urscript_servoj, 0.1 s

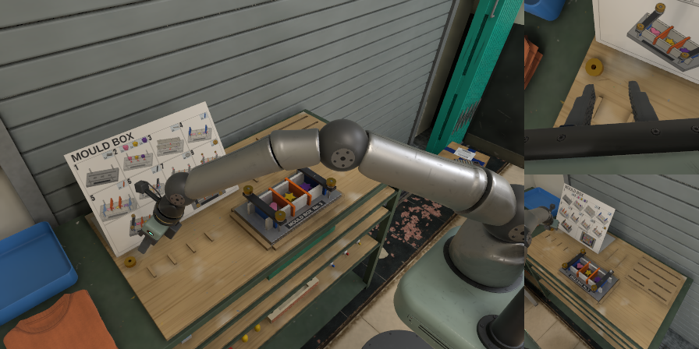R joints -40 65 5 55 -2 30 14, 628 553 78, 35 38 -86, 51 -84 -17, 41. Torso joints 534. Camera -15 710 807, 59 -49 -64, -65 -76 0
servoj([-0.7066, 1.1299, 0.0794, 0.9528, -0.0320, 0.5197, 0.2416])
rq_move(159)
set_torso([0.534])

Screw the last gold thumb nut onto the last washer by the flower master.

servoj([-0.7321, 1.2870, 0.1209, 0.6836, -0.1119, 0.5921, 0.0450])
